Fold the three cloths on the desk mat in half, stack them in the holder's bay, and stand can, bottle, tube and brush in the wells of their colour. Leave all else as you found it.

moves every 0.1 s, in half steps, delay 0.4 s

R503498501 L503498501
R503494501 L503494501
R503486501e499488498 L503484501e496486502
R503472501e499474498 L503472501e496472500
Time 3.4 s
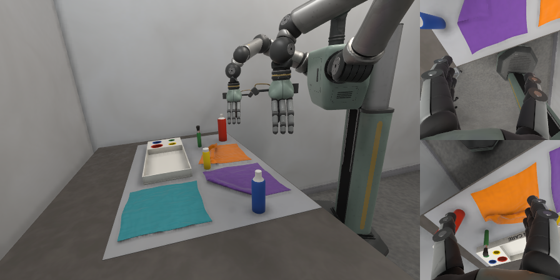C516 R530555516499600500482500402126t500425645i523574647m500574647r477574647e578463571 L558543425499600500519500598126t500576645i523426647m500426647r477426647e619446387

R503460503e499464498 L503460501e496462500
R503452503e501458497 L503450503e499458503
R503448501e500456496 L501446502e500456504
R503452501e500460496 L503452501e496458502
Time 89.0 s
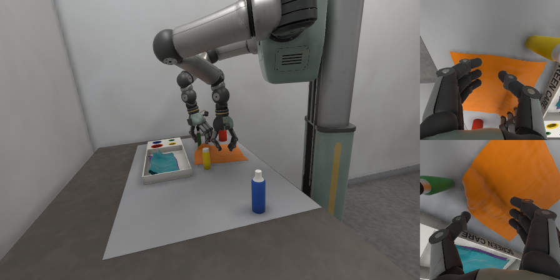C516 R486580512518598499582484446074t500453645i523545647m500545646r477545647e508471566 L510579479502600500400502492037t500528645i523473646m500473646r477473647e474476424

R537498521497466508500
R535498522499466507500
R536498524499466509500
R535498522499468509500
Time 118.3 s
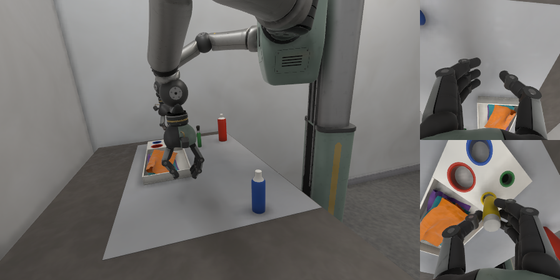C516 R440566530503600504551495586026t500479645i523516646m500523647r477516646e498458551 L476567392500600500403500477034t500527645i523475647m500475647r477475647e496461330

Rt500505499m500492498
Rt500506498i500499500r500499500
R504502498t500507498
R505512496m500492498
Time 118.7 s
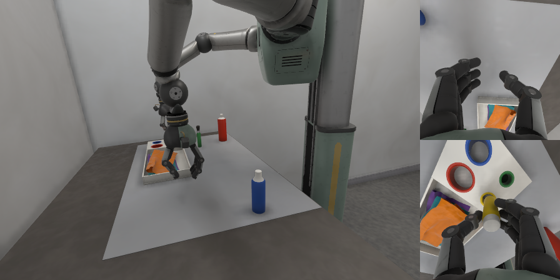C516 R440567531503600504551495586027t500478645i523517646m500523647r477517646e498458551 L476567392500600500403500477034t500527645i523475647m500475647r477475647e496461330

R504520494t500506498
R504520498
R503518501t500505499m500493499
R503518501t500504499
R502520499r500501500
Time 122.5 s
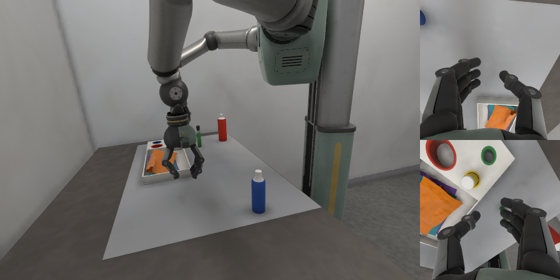C516 R462559533503600504551495586036t500473645i523528646m500527647r477526647e514453571 L476567392500600500403500477034t500527645i523475647m500475647r477475647e496461330

R515500500498500501500
hold
R500498500
hold
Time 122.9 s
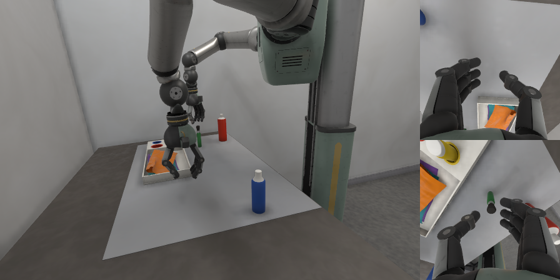C516 R479557535500600500551500586037t500472645i523527646m500527647r477526647e525453581 L476567392500600500403500477034t500527645i523475647m500475647r477475647e496461330

R503498501
R503500501t500498500i500501500m500501500r500502500
R500512500
R497528499
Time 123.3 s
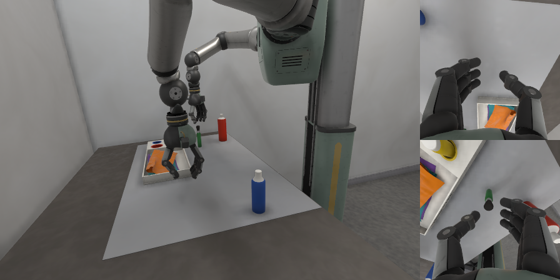C516 R479557535500600500551500586037t500472645i523527646m500527647r477526647e526453582 L476567392500600500403500477034t500527645i523475647m500475647r477475647e496461330

R497548499
R499560498
R502564499
R504562498
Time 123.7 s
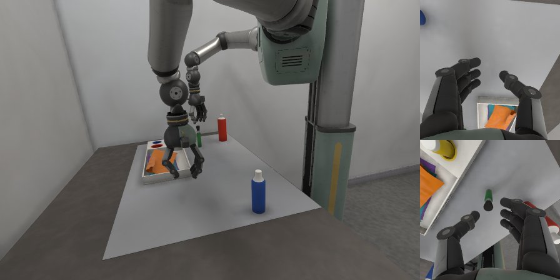C516 R479559535500600500551500586039t500471645i523527646m500527647r477528647e525455581 L476567392500600500403500477034t500527645i523475647m500475647r477475647e496461330

R503550501
R503534501
R502516499
hold
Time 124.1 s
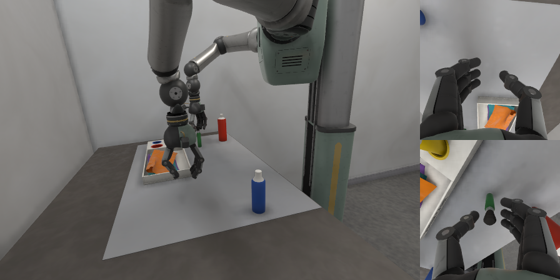C516 R478572535501600500551500586040t500470645i523528646m500528647r477528647e522462579 L476567392500600500403500477034t500527645i523475647m500475647r477475647e496461330

hold
Rt500501500i500498500m500498500r500498500
Rt500505500i500495500m500494500r500495500
Rt500508500i500492500m500491500r500491500
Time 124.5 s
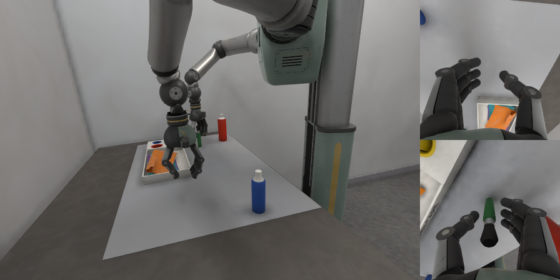C516 R479579535500600500551500586040t500470645i523528646m500528647r477528647e521465579 L476567392500600500403500477034t500527645i523475647m500475647r477475647e496461330

Rt500511500i500489500m500489500r500489500
Rt500511500i500490500m500494500r500493500
Rt500504500i500495500m500494500r500495500
Rt500499500i500499500m500499500r500499500
Rt500501499i500500499m500496498r500498499
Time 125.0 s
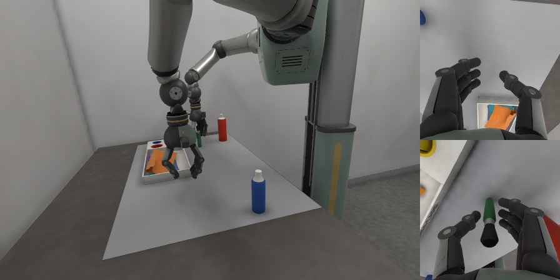C516 R479579535500600500551500586026t500476645i523521647m500520647r477521647e521465579 L476567392500600500403500477034t500527645i523475647m500475647r477475647e496461330

Rt500506498i500498499m500495498r500497499
Ri500498499m500496498
R502496499m500496499
R502484499i500499500m500495499
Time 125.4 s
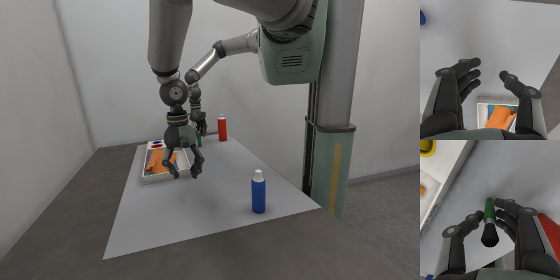C516 R479579535500600500551500586020t500479645i523516646m500517647r477517647e521465579 L476567392500600500403500477034t500527645i523475647m500475647r477475647e496461330

R503468501i500499500r500499500
R503450501m500493498e505470502
R502442499i500499500r500499500
R500448500t500502499m500494498
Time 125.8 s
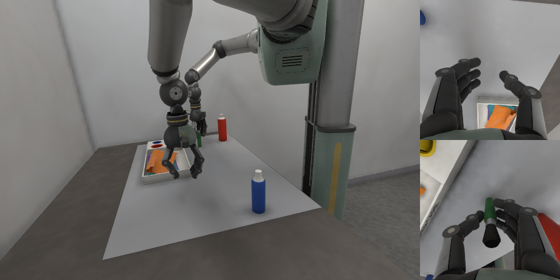C516 R479578535500600500551500586019t500482644i523514646m500518647r477514646e521464579 L476567392500600500403500477034t500527645i523475647m500475647r477475647e496461330

R500462500t500501500i500501501m500495499r500501501
R503480501r500501500
Ri500501500
Rt500502500
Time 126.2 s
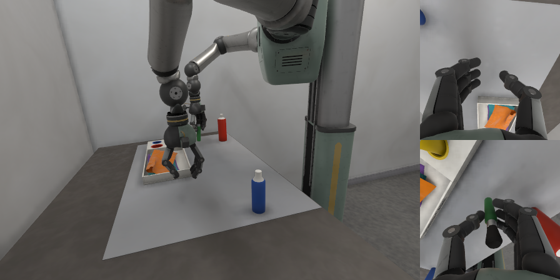C516 R479567534500600500551500586017t500482644i523513646m500517647r477513646e523458580 L476567392500600500403500477034t500527645i523475647m500475647r477475647e496461330

hold
hold
hold
R502498499
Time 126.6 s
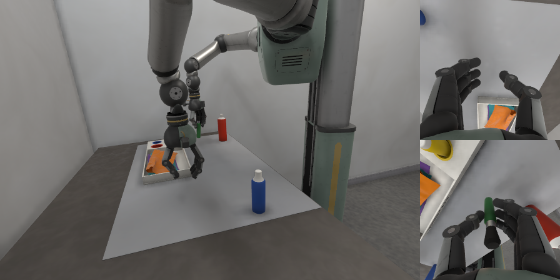C516 R479564535500600500551500586018t500481645i523514646m500516647r477514646e524457581 L476567392500600500403500477034t500527645i523475647m500475647r477475647e496461330

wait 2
R486498504
R469498509502500499500
R450498515
R433498521
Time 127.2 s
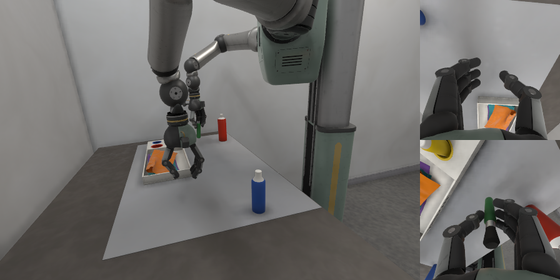C516 R479564535500600500551500586018t500481645i523514646m500516647r477514646e524457581 L476567392500600500403500477034t500527645i523475647m500475647r477475647e496461330

R422500526502502499500
R416500527
R414498527502500499500e451498451
R416498527
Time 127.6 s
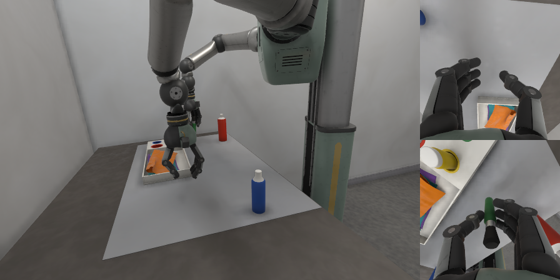C516 R468564538501600500551499586018t500481645i523514646m500516647r477514646e519457577 L476567392500600500403500477034t500527645i523475647m500475647r477475647e496461330

R419496525
R429498523
R447498518502500499500
R468498511
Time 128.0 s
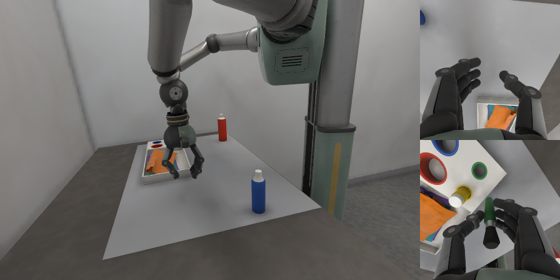C516 R449565544502600501551498586018t500481645i523514646m500516647r477514646e509458566 L476567392500600500403500477034t500527645i523475647m500475647r477475647e496461330

R487498505
R499498503501500502500
hold
hold
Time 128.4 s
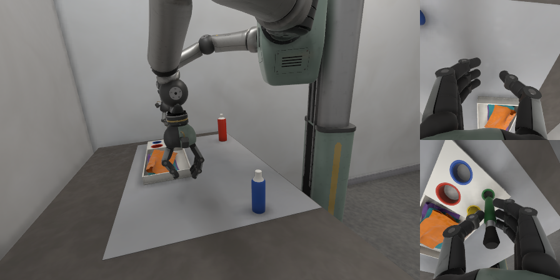C516 R436564548503600502551497586018t500481645i523514646m500516647r477514646e501460557 L476567392500600500403500477034t500527645i523475647m500475647r477475647e496461330

R503510501
R501520502
R503522501
R503518501
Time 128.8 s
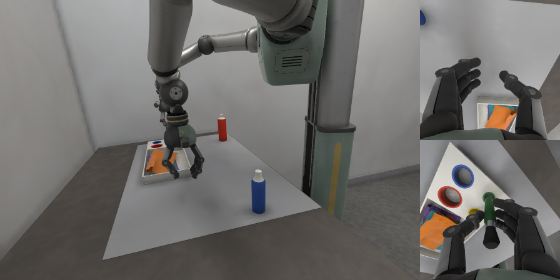C516 R436564548502600502551497586018t500481645i523514646m500516647r477514646e501460556 L476567392500600500403500477034t500527645i523475647m500475647r477475647e496461330

R503518501
R503518501
R503522501
R504526498
